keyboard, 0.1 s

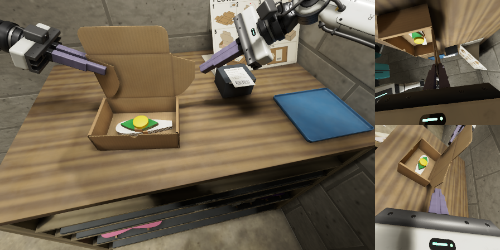R 52 272 443, -73 65 18, -21 -48 85, 0. L -232 255 417, 91 42 4, -2 -6 100, 8. Base. Head -3 50. Camera 1263, 0 77 64, 100 0 0

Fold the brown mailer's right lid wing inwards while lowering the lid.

R> a14 w1 L> s1 x1
